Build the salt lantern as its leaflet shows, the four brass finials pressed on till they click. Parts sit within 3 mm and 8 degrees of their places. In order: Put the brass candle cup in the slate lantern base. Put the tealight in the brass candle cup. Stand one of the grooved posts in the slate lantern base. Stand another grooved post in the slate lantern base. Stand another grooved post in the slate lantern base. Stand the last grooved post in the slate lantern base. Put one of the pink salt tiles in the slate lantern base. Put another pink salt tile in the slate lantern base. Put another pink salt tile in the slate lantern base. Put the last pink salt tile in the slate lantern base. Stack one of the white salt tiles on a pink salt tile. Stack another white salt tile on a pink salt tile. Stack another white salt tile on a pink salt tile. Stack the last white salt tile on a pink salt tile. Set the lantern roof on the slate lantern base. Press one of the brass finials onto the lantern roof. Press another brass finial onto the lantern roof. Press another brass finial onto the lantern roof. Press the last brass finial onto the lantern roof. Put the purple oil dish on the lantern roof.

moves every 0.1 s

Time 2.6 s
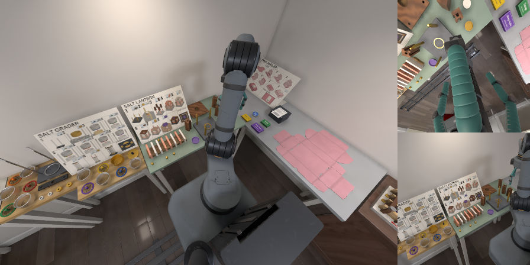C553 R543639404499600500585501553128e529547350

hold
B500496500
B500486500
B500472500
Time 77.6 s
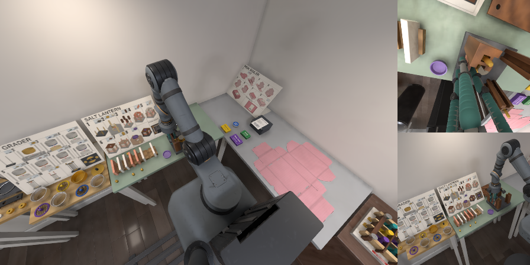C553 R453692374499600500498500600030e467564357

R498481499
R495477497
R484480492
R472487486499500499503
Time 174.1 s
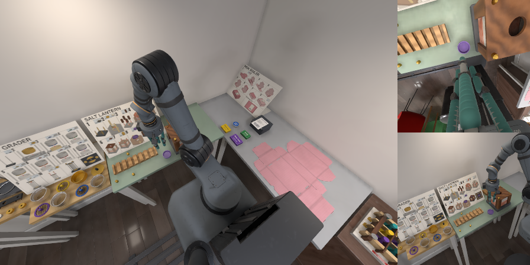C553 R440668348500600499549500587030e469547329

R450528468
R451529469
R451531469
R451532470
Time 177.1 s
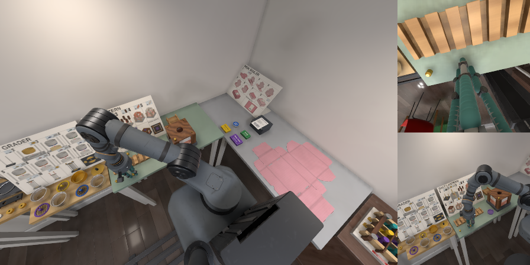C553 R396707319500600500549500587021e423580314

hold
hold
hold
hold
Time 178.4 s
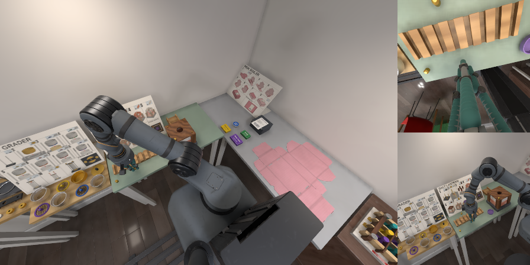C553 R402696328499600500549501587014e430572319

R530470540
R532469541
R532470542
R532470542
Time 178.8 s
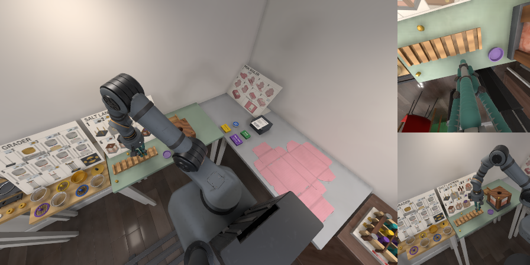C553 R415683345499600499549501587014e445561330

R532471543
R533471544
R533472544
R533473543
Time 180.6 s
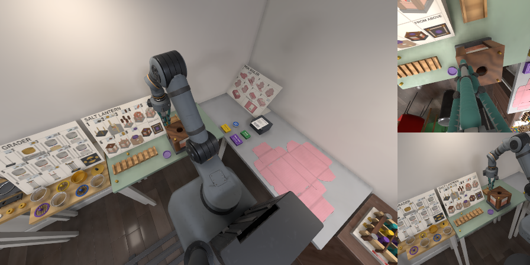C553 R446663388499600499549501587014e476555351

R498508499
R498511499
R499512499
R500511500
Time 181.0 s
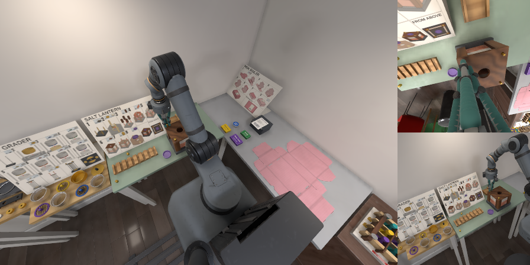C553 R446668388499600499549501587014e474556352

R500510499
R500509500
R500508500
R500507500
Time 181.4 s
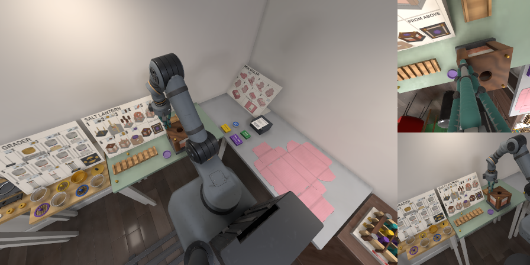C553 R446671388499600499549501587014e473558354

R499506500
R499507500
R499506500
R499502500
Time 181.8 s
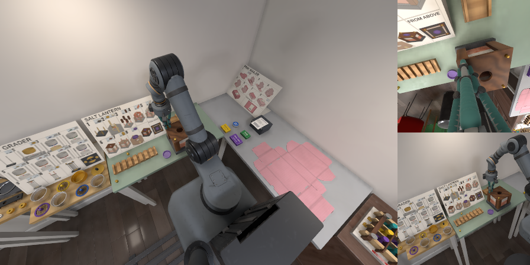C553 R446671388499600500549501587014e473558354

R499498500
R499497500
hold
hold
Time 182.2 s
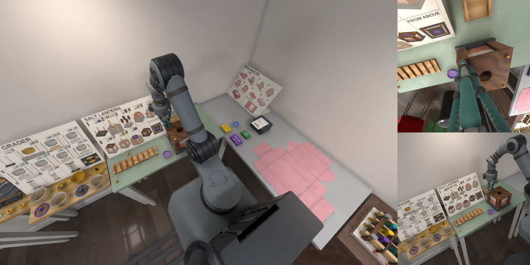C553 R446671388500600499549501587014e473558353

R499497500501500500512
hold
hold
hold
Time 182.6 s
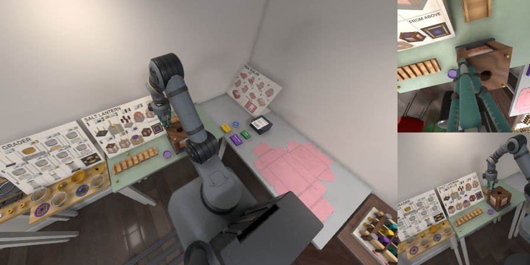C553 R446670388500600500549500587027e473557353

hold
hold
R501497500
R501491500
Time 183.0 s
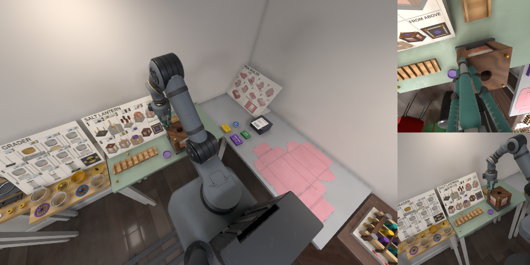C553 R446670388500600500549501587027e473557353

R498484499
R493480497500501500500
R482484492
R469494486500502500500
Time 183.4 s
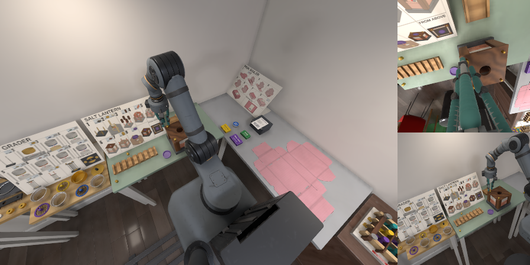C553 R442663387499600500550501587027e473555349

R457506481500502499503
R449516478500503499500
R445523476500504500500
R445526476500504501500
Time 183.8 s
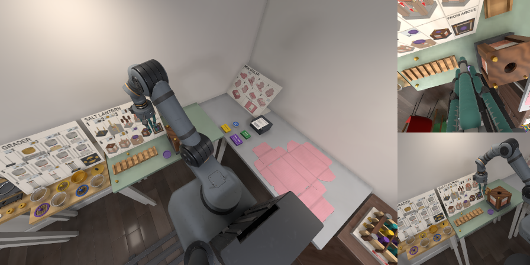C553 R422668377501600499554500584030e459560346

R447528476500504501500
R448530477501504501500
R448531477501504501500
R448532477501504501500
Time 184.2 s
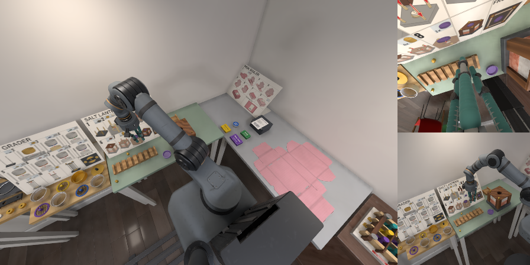C553 R400681366501600499559500581030e441573341

R451531479500504501500
R455530482500503502500
R462526485501503502500
R470522488
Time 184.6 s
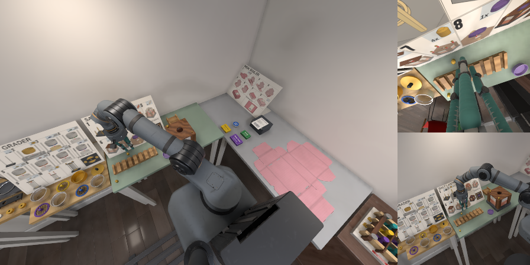C553 R381694357501600499563500578030e427591335

R479516492
R488512497
R494507500500501501500
R498503501
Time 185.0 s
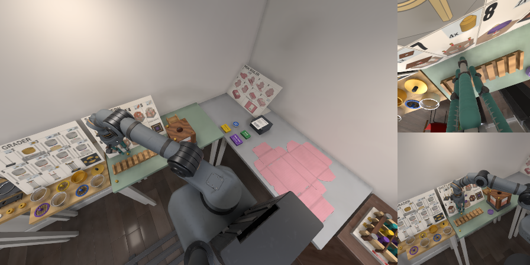C553 R375699355501600500564500577030e423599333

hold
R500500500
hold
hold
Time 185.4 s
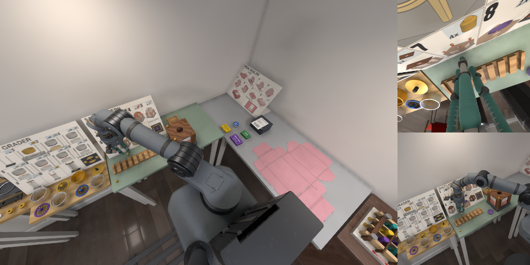C553 R375699355500600500564500577030e423599333

R500503499
R500506499
R500510498
R500513499
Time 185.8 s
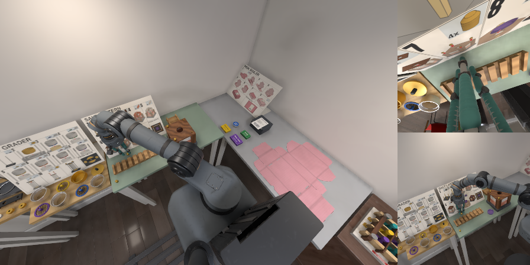C553 R375702354500600500564500577030e423601333

R500513500
R500511500500500501500
R500507500
R500505500
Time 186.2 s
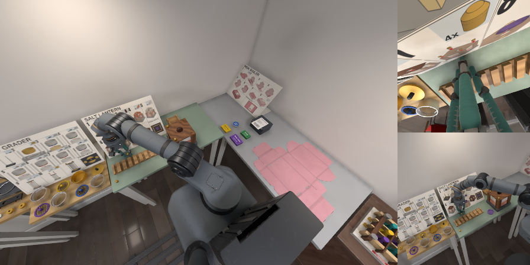C553 R375707354500600500564501577030e422603333

R500502500
hold
hold
R500500500500500500478
hold
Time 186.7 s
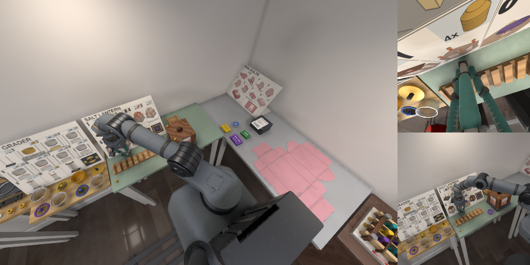C553 R375707354499600500564501577030e422604333

hold
hold
hold
hold
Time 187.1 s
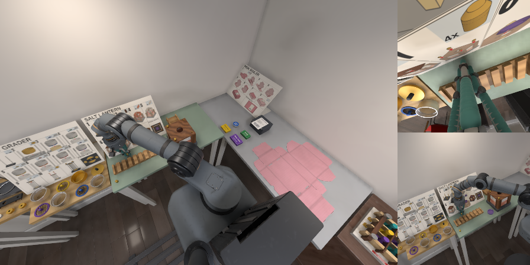C553 R375707354499600500564501577015e422604333

hold
hold
hold
hold
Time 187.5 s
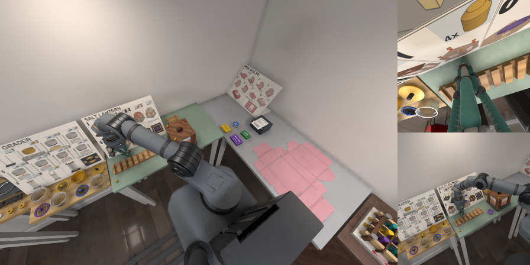C553 R375707354500600500564501577014e422604333

R500494500
R501488501
R507481503
R515476507
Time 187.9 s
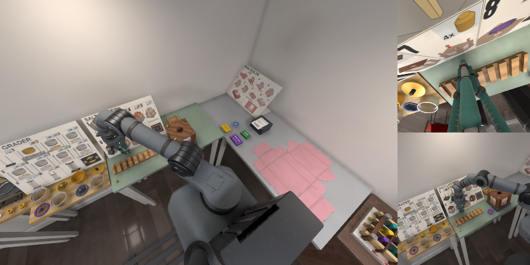C553 R377701355499600500564501577014e424599334

R527472513
R538469518
R544468521
R547468522
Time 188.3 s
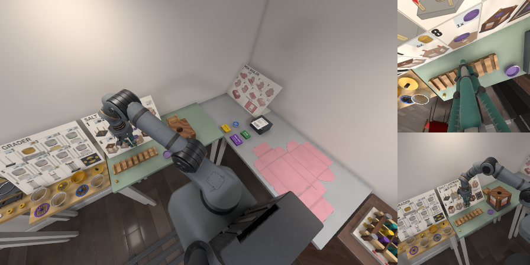C553 R393688363498600500564501577014e434581339

R549470523
R549471523
R549471524
R550472524
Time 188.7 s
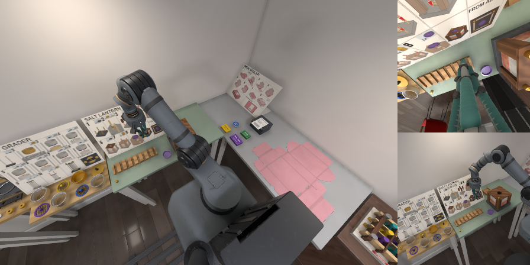C553 R413675374498600500564501577014e450566344

R550473524
R551474525
R551475526
R551477525499500498500
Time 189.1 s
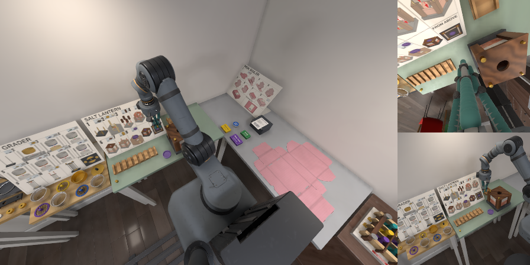C553 R435664385498600500564501577014e466557348

R552479525
R552480526
R552484526
R551489525
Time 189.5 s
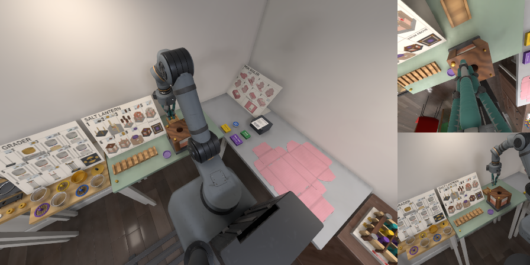C553 R457656396499600499564501577014e482553352

R546497522
R538504518
R525513513
R514518508
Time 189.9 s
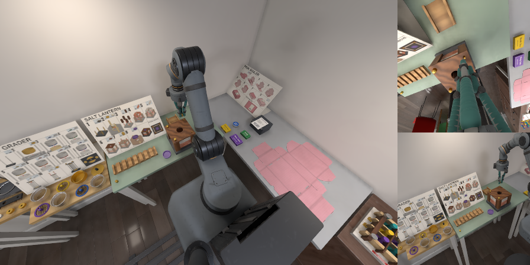C553 R470659403499600499564501577014e491554357

R506516503
R501511501
hold
hold
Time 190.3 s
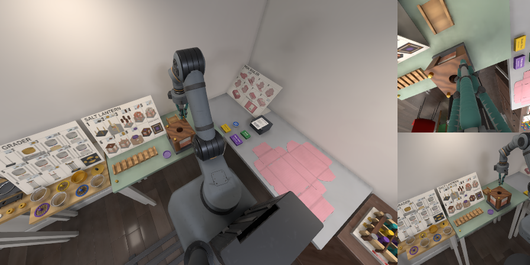C553 R472663403500600499564501577014e491555359

hold
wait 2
R500504500
R499508501
R499511501501499501500
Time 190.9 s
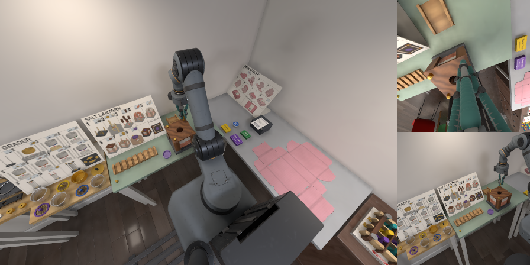C553 R471665404500600499564501577014e490556360

R499512501
R500512500
R500510500
R500509500
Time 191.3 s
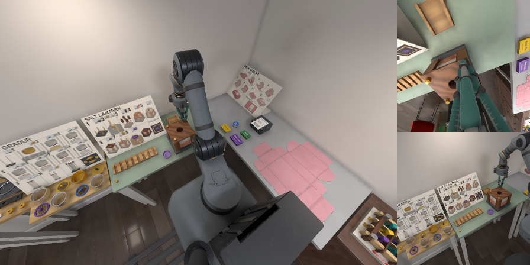C553 R471670404499600500563500578014e490558362

R499509500
R499507500
R499506500
hold
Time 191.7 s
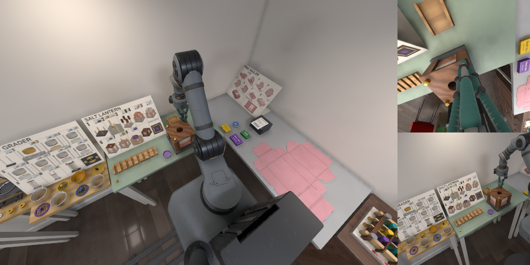C553 R471671404499600501563500578014e489558363

hold
R499502500
R499498500
R499497500
hold
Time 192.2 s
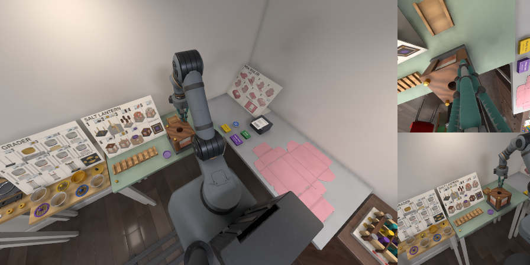C553 R472671403500600500563500578014e490558362

hold
R499497500500500500512
hold
hold
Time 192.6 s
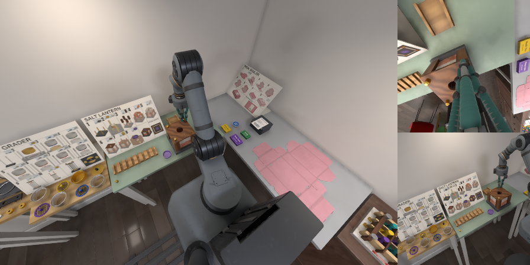C553 R471671404500600501563500578020e489558362

hold
hold
hold
R500497500
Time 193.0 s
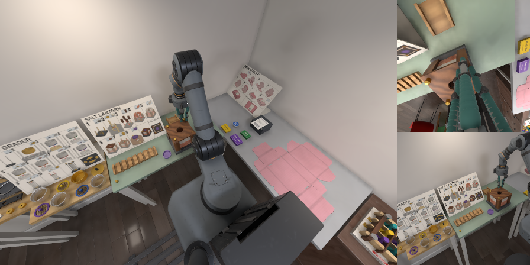C553 R471671404500600500563500578027e489558362

R500491500
R498484498
R495478494
R485478485
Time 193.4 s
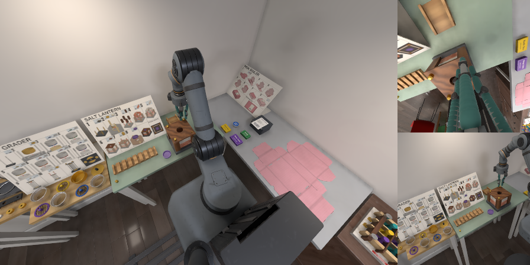C553 R470664403499600501563500578027e490555359

R473484475499499500500
R463494466499499500503
R456502459500498500500
R454507456500498500500
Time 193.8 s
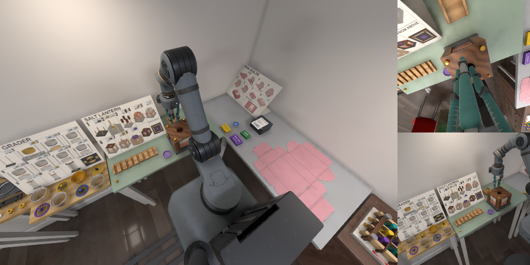C553 R456661389499600500562500579030e483551349

R454511456499498500500
R454514457499498500500
R454516458500497500500
R454517457500497500500
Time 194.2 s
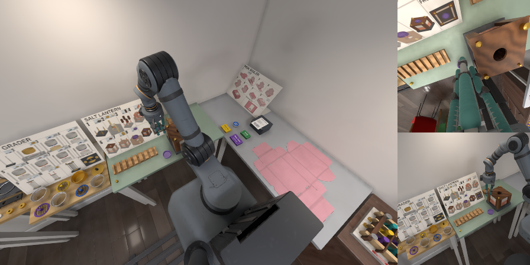C553 R437666370500600500559500581030e468552340

R455517457500497501500
R455518458499497501500
R455520459499497501500
R455521459500498500500
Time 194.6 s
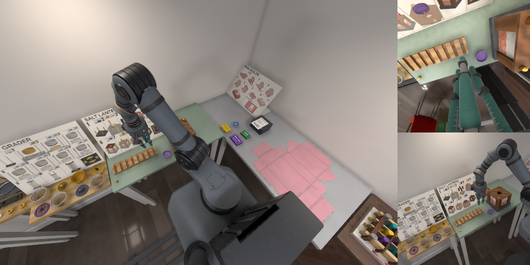C553 R418674352500600500555500583030e452557332

R456521458500498500500
R456521458500497501500
R456521459500497501500
R456522459500497501500
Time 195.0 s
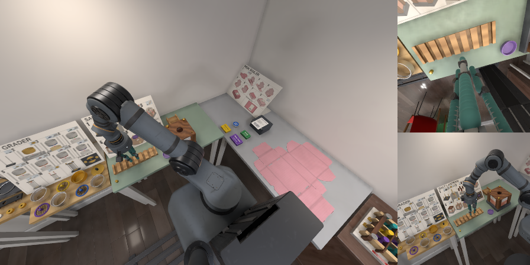C553 R399684334501600500553500585030e436565321

R456522459
R458522461500498501500
R462520465
R468518471
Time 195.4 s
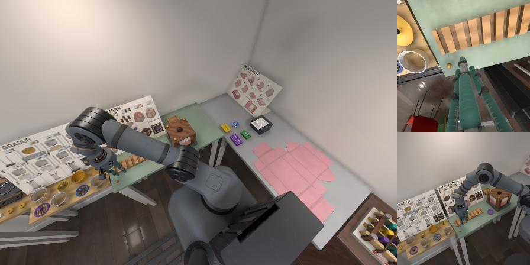C553 R382693316501600500550499587030e423577310

R474515478500499502500
R482512485
R489508492
R495505496
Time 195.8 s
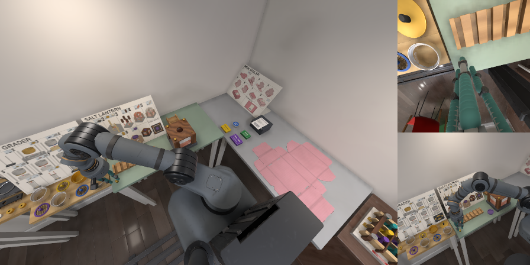C553 R374699309500600500549500587030e417585304

R498502499
hold
hold
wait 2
R501503500
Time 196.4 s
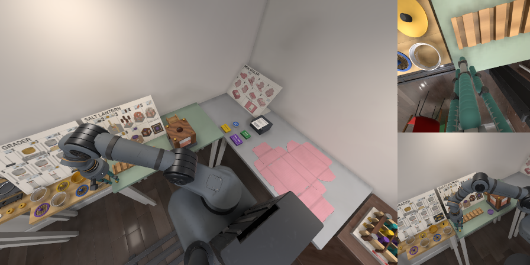C553 R373699308500600500549500587030e417585304

R502506500
R502510500
R501513500
R500513500
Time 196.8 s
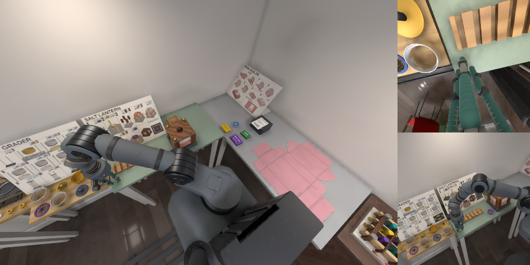C553 R374703308500600500549500587030e416588304

R500511499
R500507500
R499504500
R500502500
